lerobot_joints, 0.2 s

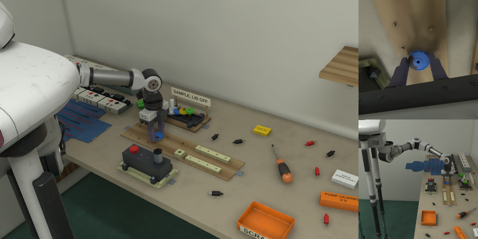R joints -49 97 106 94 83 73 55, 775 35 32, -1 -1 -100, 99 -14 -1, 40. Torso joints 644. Camera -229 -677 892, 72 44 -55, 49 -87 -6
{"j1.pos": -49.0, "j2.pos": 96.7, "j3.pos": 106.4, "j4.pos": 94.1, "j5.pos": 83.3, "j6.pos": 73.1, "j7.pos": 54.9, "grip.pos": 37, "t1.pos": 643.6}

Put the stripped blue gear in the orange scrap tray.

{"j1.pos": -48.9, "j2.pos": 98.5, "j3.pos": 104.8, "j4.pos": 95.9, "j5.pos": 81.9, "j6.pos": 74.5, "j7.pos": 53.3, "grip.pos": 31, "t1.pos": 643.7}
